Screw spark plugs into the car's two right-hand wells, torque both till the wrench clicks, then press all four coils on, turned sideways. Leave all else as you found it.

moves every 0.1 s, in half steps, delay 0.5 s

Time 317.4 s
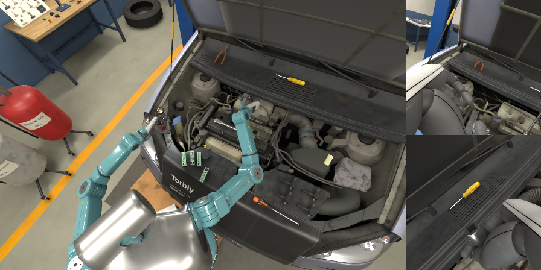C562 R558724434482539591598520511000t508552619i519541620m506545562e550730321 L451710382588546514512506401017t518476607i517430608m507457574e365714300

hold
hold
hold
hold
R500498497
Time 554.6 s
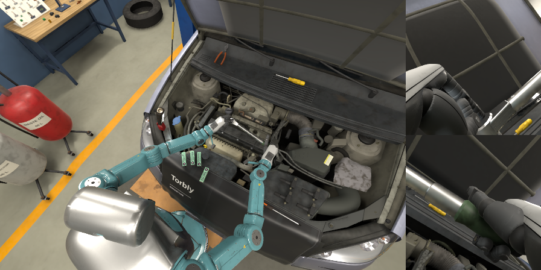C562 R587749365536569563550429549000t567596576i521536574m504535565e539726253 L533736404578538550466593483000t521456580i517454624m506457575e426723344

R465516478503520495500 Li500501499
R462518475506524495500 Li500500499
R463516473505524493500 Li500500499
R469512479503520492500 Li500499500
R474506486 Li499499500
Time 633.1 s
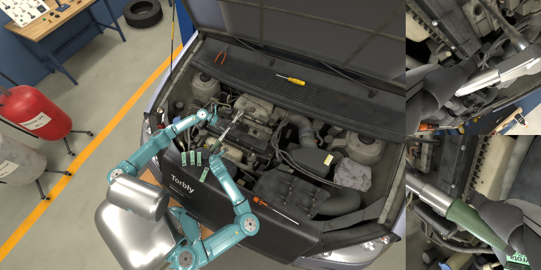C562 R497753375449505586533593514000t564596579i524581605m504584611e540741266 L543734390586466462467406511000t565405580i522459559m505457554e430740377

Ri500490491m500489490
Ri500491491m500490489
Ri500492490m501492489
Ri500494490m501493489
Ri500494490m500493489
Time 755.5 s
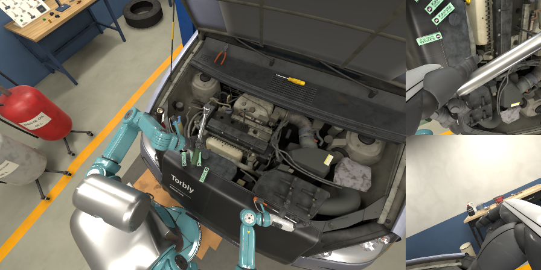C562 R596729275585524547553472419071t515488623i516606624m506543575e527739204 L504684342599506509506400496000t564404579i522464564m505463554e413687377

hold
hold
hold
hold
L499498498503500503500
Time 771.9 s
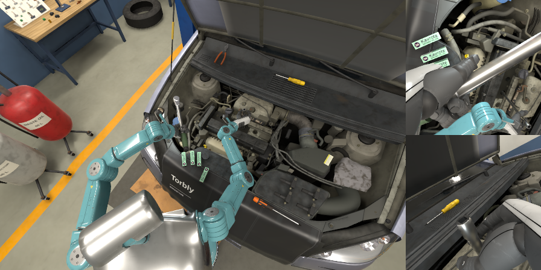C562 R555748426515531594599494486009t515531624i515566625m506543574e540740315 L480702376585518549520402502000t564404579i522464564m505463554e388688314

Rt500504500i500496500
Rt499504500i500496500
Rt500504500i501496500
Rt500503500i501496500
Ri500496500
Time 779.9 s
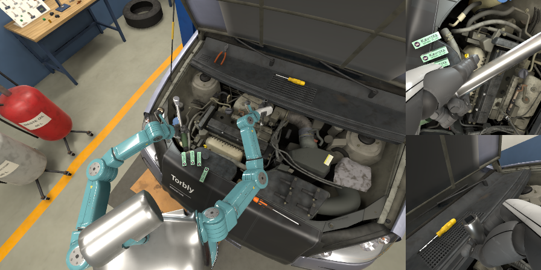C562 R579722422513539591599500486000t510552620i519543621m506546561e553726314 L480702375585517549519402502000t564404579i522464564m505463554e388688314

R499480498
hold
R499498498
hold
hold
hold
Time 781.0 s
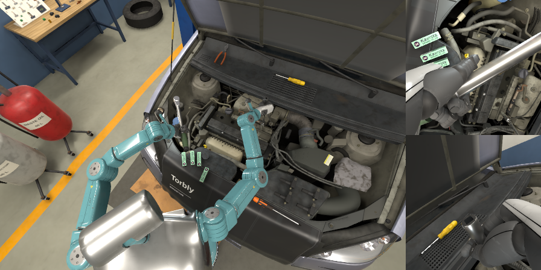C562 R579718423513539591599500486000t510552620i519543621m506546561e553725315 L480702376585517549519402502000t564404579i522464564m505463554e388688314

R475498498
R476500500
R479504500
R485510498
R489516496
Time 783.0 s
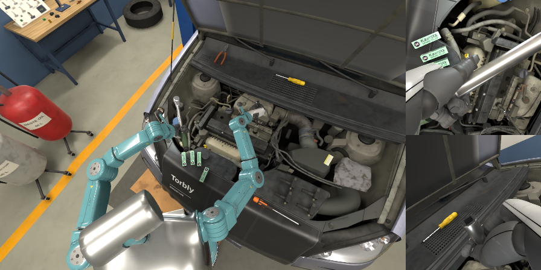C562 R570725423513539591599500486000t510553620i519543621m506546561e550730315 L480703376585517549519402502000t564404579i522464564m505463554e388688314

R500508497
R502508499
R500506500
R499506498
R499506498
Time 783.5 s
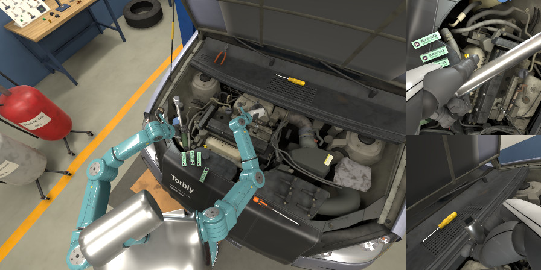C562 R569726422513539591599500486000t510553620i519543621m506546561e551730314 L480702376585517549519402502000t564404579i522464564m505463554e388688314

R499508498
R500496497
hold
hold
hold
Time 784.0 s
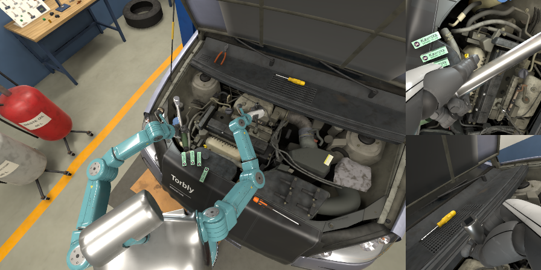C562 R570728422513539591599500486000t510553620i519543621m506546561e551730314 L480702376585517549519402502000t564404579i522464564m505463554e388688314

R499496498
hold
hold
R498496501
R497494503
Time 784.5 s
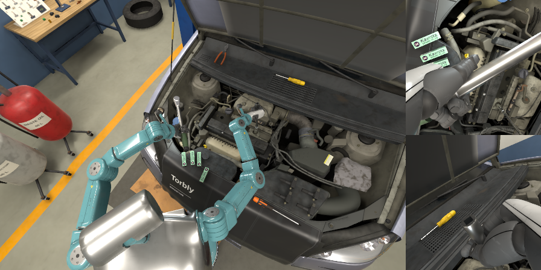C562 R570728422513539591599500486000t510553620i519543621m506547561e551731314 L480703376585517549519402502000t564404579i522464564m505463554e388688314

hold
R497498500
R499502498
R499506498
R499508498
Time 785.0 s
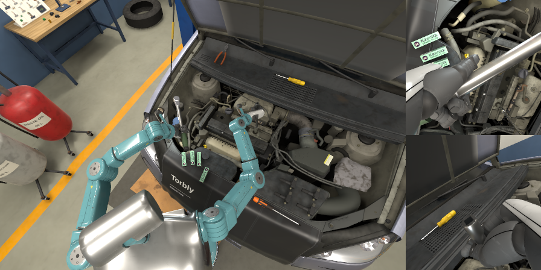C562 R569728422513539591599500486000t510553620i519543621m506547561e551731314 L480703376585517549519402502000t564404579i522464564m505463554e388688314

R499496498
hold
hold
R500496497
hold
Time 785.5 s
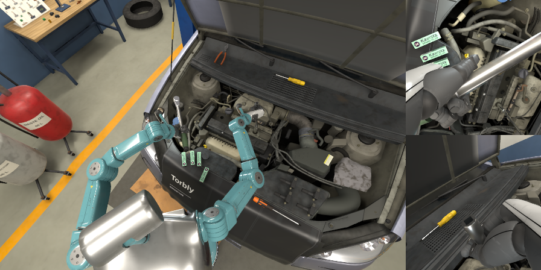C562 R569728423513539591599500486000t510553620i519543621m506546561e550731314 L480702375585517549519402502000t564404579i522464564m505463554e388688314

hold
hold
R500494497
R502492496
hold
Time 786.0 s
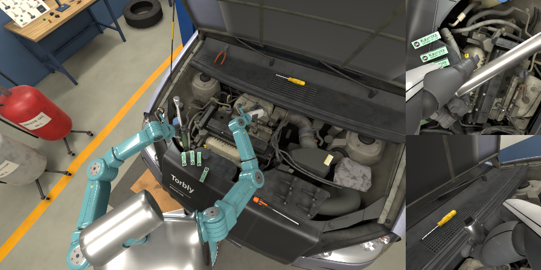C562 R569728423513539591599500486000t510553620i519543621m506547561e550731314 L480703376585517549519402502000t564404579i522464564m505463554e388688314

R500500497
R499504498
R499506498
R500508497
R500508497
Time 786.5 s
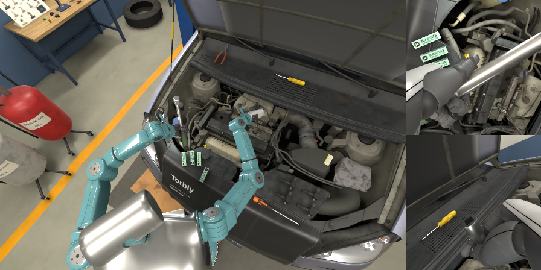C562 R569727422513539591599500486000t510553620i519543621m506547561e550730314 L480702376585517549519402502000t564404579i522464564m505463554e388688314

R500506500
R500506500
R499508498
R499506498
R499502498
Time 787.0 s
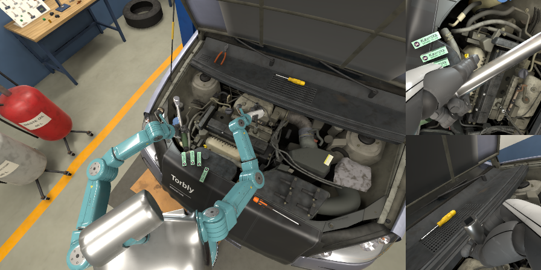C562 R569729422513539591599500486000t510553620i519543621m506547561e550731314 L480703376585517549519402502000t564404579i522464564m505463554e388688314

hold
hold
hold
hold
R504498499
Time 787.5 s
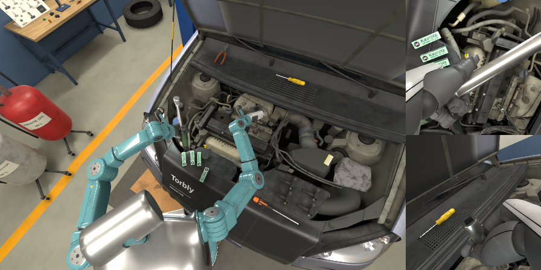C562 R569731422513539591599500486000t510553620i519543621m506547561e550732313 L480703376585517549519402502000t564404579i522464564m505463554e388688314

R510498499
R519500497
R524500497
R528502499
R530500501
R527502498500496500500
R521502497502490499500
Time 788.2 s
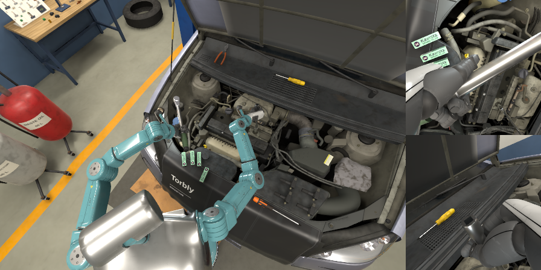C562 R570731422513539591599500486000t510553620i519543621m506547561e550732313 L480703376585517549519402502000t564404579i522464564m505463554e388688314

R514504498500480497500
R509506498499472498500e536486468
R503506497499468498500e541482464
R500504497500464500500
R499506498500462500500
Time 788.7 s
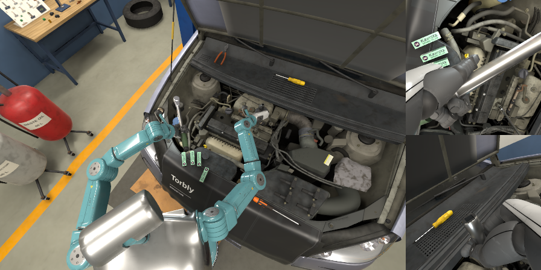C562 R577732423512539591599501487000t510553620i519543621m506546561e552731312 L480703376585517549519402502000t564404579i522464564m505463554e388688314

R499504498502464499500
R499504498500466497500
R499504498500468497500
R502502499500474500500
R502500499500482500500
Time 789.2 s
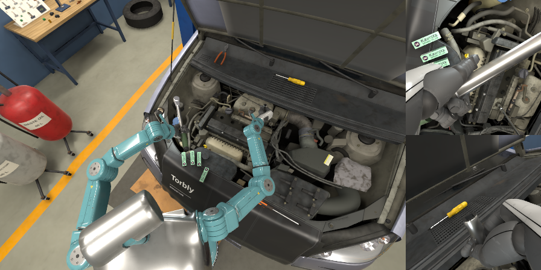C562 R578734422489539591599501511000t510553620i519543621m506546561e561728304 L480703375585517549519402502000t564404579i522464564m505463554e388688314

hold
hold
hold
hold
hold
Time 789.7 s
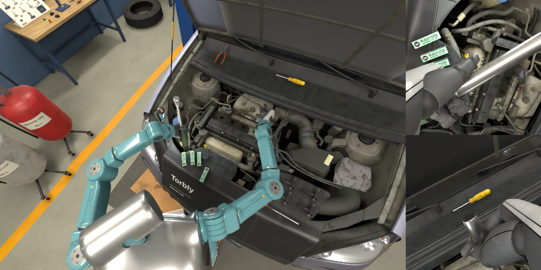C562 R577735422464539584592501539000t510553620i519543621m506546561e567721299 L480702375585517549519402502000t564404579i522464564m505463554e388688314

R499500498
R499504498
R500510500
R502510499
R502510499
R500508500
R500512500
R500512500
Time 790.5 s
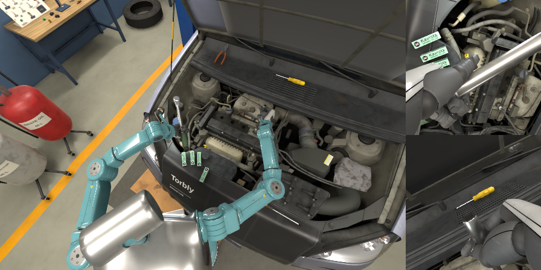C562 R577736422461539583590501543000t510553620i519543621m506546561e567720299 L480702375585517549519402502000t564404579i522464564m505463554e388688314

R500510497
R500510497
R500510500
R500510500
R500510500
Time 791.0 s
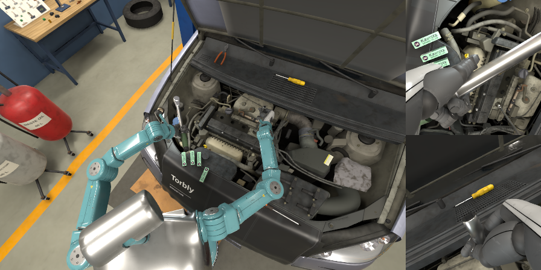C562 R577739422460539583590501543000t510553620i519543621m506546561e567722299 L480702375585517549519402502000t564404579i522464564m505463554e388688314

R500512500
R500512500
R500514500
R500514500
R502496499
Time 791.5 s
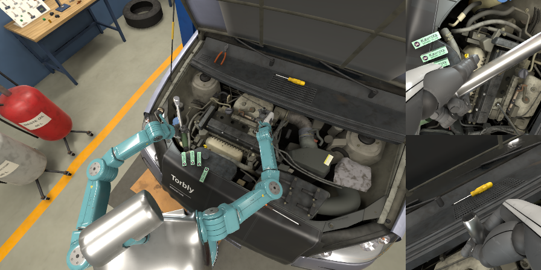C562 R577742422461539583590501543000t510553620i519543621m506546561e566723299 L480702375585517549519402502000t564404579i522464564m505463554e388688314

hold
hold
hold
hold
hold
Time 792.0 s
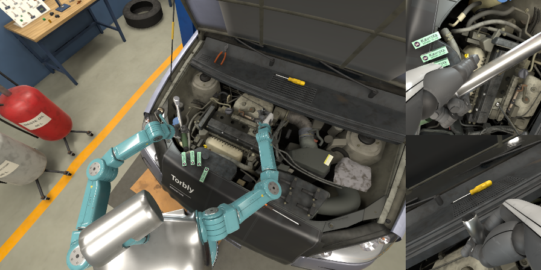C562 R576744422461539583590501543000t510553620i519543621m506546561e565725300 L480702375585517549519402502000t564404579i522464564m505463554e388688314

hold
R500498500
hold
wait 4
Re489522502
Re481536503
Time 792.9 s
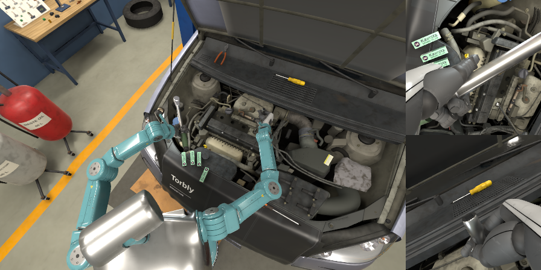C562 R577744422461539583591501543000t510553620i519543621m506546561e566724300 L480702375585517549519402502000t564404579i522464564m505463554e388688314

Re479538503
Re477536504
Re474536507
Re473534508
R500496500
R500494500502498499500
R497494500502488499500
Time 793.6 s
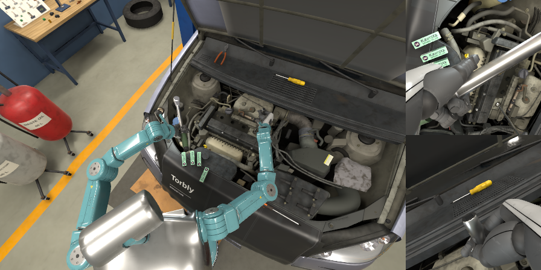C562 R577744422460539583590501543000t510553620i519543621m506546561e563730300 L480703375585517549519402502000t564404579i522464564m505463554e388688314

R497494500502476499500
R499496498500468497500e519462507
R503496497500468497500
R499494498502478499500
hold
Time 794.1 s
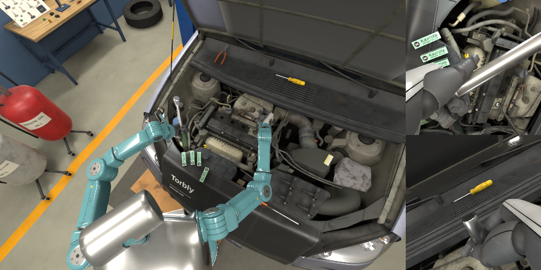C562 R576744422459539582590501544000t510553620i519543621m506546561e558736301 L480703376585517549519402502000t564404579i522464564m505463554e388688314

R499498498
R502502499
R500506500
R499510498
R499514498
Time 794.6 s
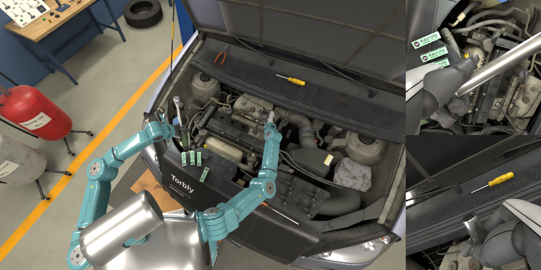C562 R575744422442540571578501563000t510553620i519543621m506546561e561729303 L480703376585517549519402502000t564404579i522464564m505463554e388688314

R502496499
R500496500
hold
hold
hold
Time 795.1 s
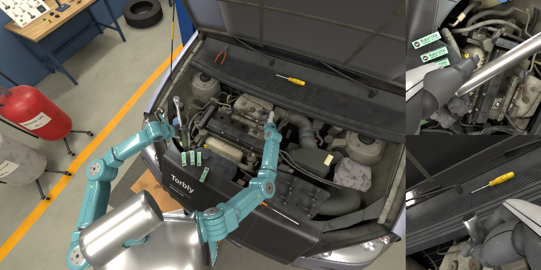C562 R575744422442539571578500563000t510553620i519543621m506546561e560729304 L480702375585517549519402502000t564404579i522464564m505463554e388688314

hold
hold
R499496498
R499494498502498499500
R502496499502490499500
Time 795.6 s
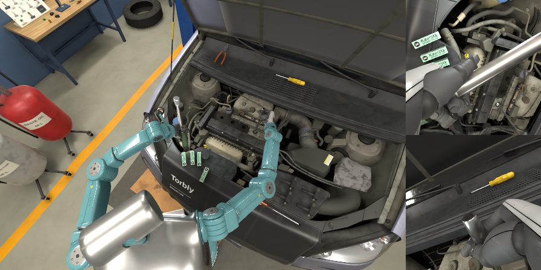C562 R575744422442540571578501563000t510553620i519543621m506546561e561729304 L480702375585517549519402502000t564404579i522464564m505463554e388688314

R500496500502482499500
R497496500502484499500
hold
R500500497
R500504497
R499508498
R500510500
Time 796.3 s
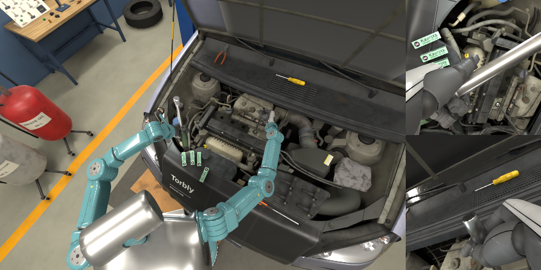C562 R575744422437540567573501568000t510553620i519543621m506546561e559728306 L480702375585517549519402502000t564404579i522464564m505463554e388688314

R500514500
R500496500
hold
hold
hold
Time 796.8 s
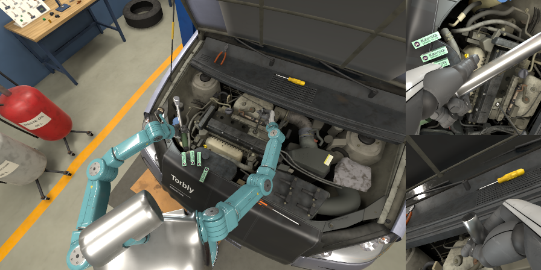C562 R575744421435539565571501570000t510553620i519543621m506546561e558728307 L480702375585517549519402502000t564404579i522464564m505463554e388688314

hold
hold
hold
R499496498
R499494498502496499500
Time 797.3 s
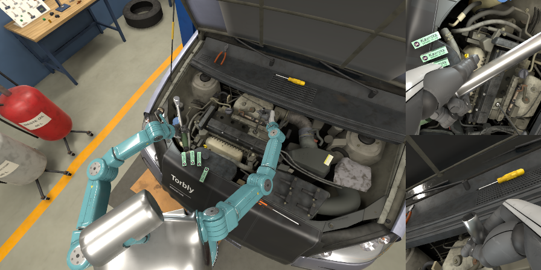C562 R575744422435540565571501570000t510553620i519543621m506546561e558728308 L480703376585517549519402502000t564404579i522464564m505463554e388688314

R500492500502492499500
R500494500502488499500
R500494497502486499500
R499492498502488499500
hold
R499494498502500499500
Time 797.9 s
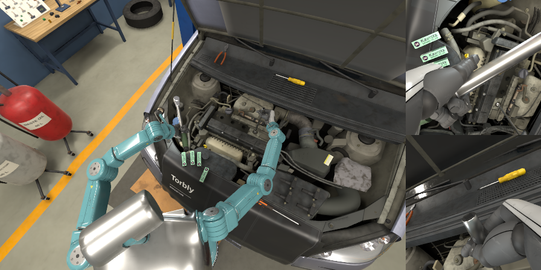C562 R575744421434540564570501572000t510553620i519543621m506546561e558728308 L480702375585517549519402502000t564404579i522464564m505463554e388688314

R502496499502508499500
R502494499502512499500
R500494497502514499500
R500496497502514499500
R500496497502514499500
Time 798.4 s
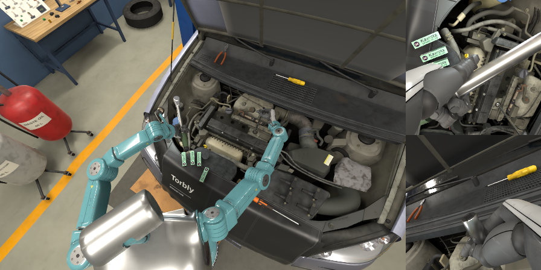C562 R575743421429539558563501577000t510553620i519543621m506546561e556723313 L480703376585517549519402502000t564404579i522464564m505463554e388688314

R502494499502514499500
R500496500500514497500
R500496500500514497500
R500496497502514499500
R500494497502514499500
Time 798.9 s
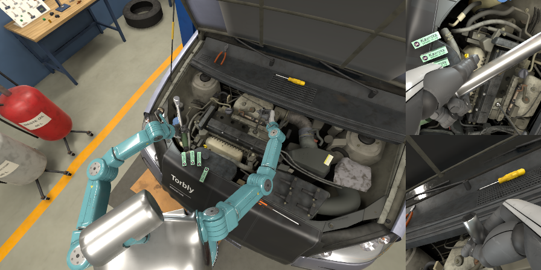C562 R575743422436539566572501570000t510553620i519543621m506546561e558728307 L480703376585517549519402502000t564404579i522464564m505463554e388688314

R502496499502514499500
R502496499502514499500
R499496498502514499500
R499496498502514499500
R502496499502512499500
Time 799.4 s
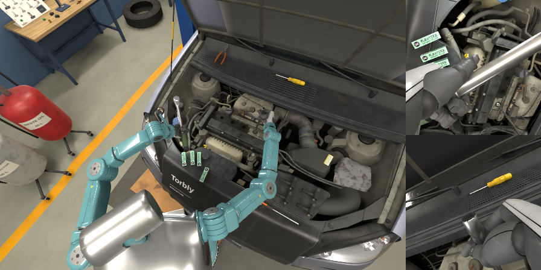C562 R575743422445539573580501560000t510553620i519543621m506546561e561729303 L480703376585517549519402502000t564404579i522464564m505463554e388688314

R502496499500508497500
R500494497500504497500
R499496498
hold
hold
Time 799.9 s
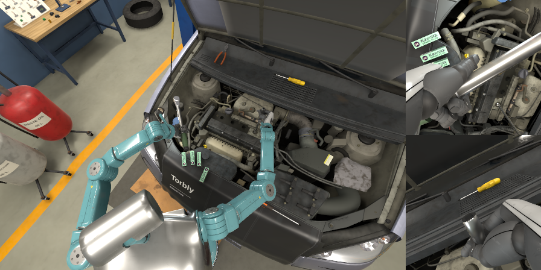C562 R576743422454539580587501549000t510553620i519543621m506546561e561731301 L480703376585517549519402502000t564404579i522464564m505463554e388688314

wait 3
R500496497500496500500
R499496498500488500500
R500494497500486497500
hold
R500498497502496499500
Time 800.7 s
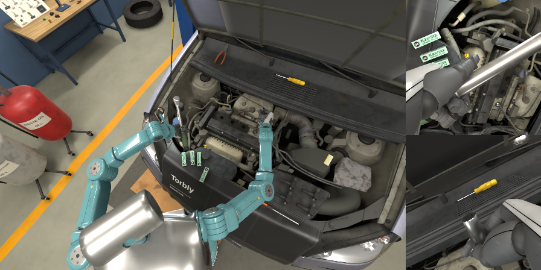C562 R576743422457539581588500547000t510553620i519543621m506546561e560733301 L480703376585517549519402502000t564404579i522464564m505463554e388688314

R500502497
R502506499
R502510499
R499514498
R499516498
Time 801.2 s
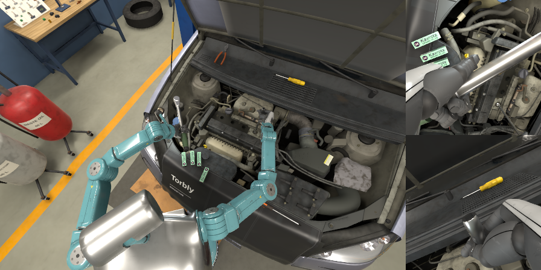C562 R576743422451539578585501553000t510553620i519543621m506546561e562730301 L480703376585517549519402502000t564404579i522464564m505463554e388688314

R502496499
R500496500
hold
hold
hold
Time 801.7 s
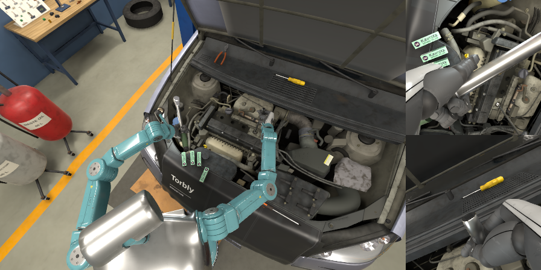C562 R576744422450539578584500554000t510553620i519543621m506546561e562730301 L480702375585517549519402502000t564404579i522464564m505463554e388688314

hold
R499502498
R499504498
R497506500499496498500
R496504501499490498500
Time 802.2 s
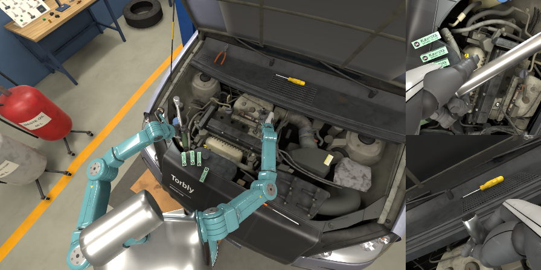C562 R576744422450539577584501554000t510553620i519543621m506546561e562729301 L480703376585517549519402502000t564404579i522464564m505463554e388688314

R497504497500488500500
R503504495502488499500
R507504496502488499500
R507504502500488500500
R500504506500488500500
R492504507502488499500
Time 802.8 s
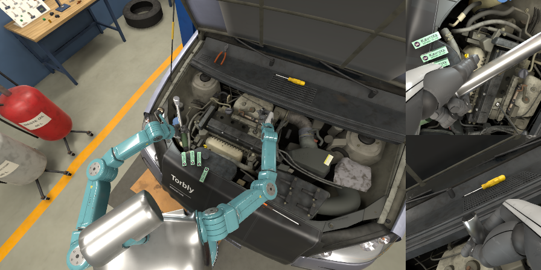C562 R575744422448540576583501556000t510553620i519543621m506546561e562729302 L480702375585517549519402502000t564404579i522464564m505463554e388688314

R490504501502488499500
R492504494500488500500
R501504492500488500500
R506504495500488500500
R503504500502488499500
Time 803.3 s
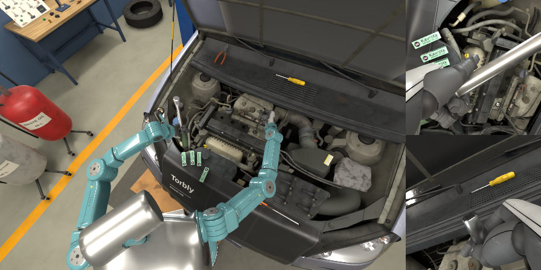C562 R576744422440540570576501565000t510553620i519543621m506546561e561728305 L480702375585517549519402502000t564404579i522464564m505463554e388688314

R495504504503488500500
R495500504
hold
hold
hold
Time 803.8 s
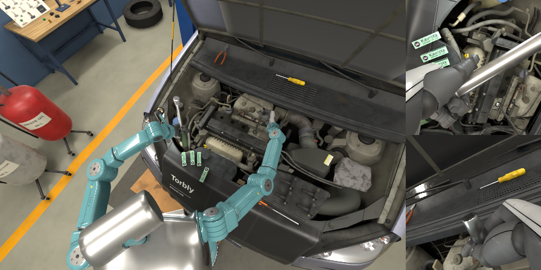C562 R575744421434540563569501572000t510553620i519543621m506546561e559727308 L480702375585517549519402502000t564404579i522464564m505463554e388688314

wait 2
R500502500
R500504500
R500506500
R500506500
R500506500
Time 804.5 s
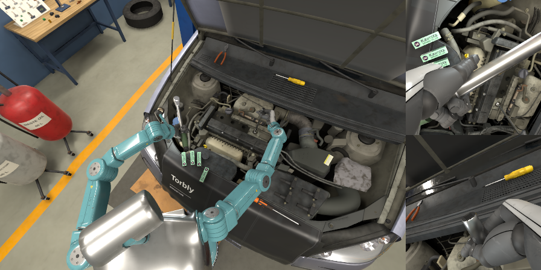C562 R575745421430539560565500576000t510553620i519543621m506546561e556725312 L480702375585517549519402502000t564404579i522464564m505463554e388688314

R499506498
R499506498
R500506500
R500506500
R500506500
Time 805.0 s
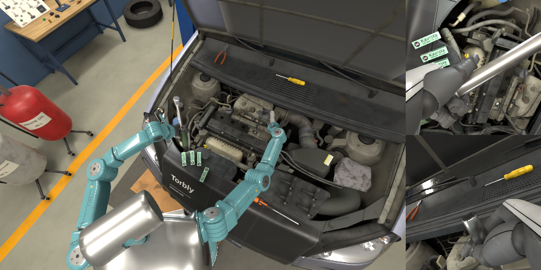C562 R575746421430539560565500576000t510553620i519543621m506546561e556725312 L480702375585517549519402502000t564404579i522464564m505463554e388688314

R500508500
hold
hold
hold
hold
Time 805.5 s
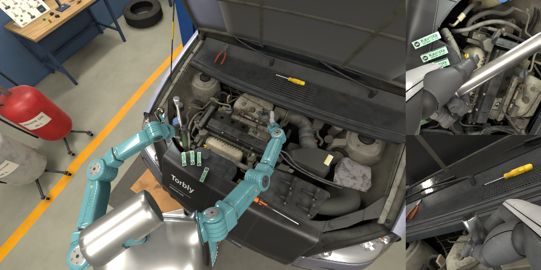C562 R575747421430539560565500576000t510553620i519543621m506546561e556725312 L480702375585517549519402502000t564404579i522464564m505463554e388688314

hold
hold
R500502500
R500504500
hold
R500506500
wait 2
R497506500500498500500
hold
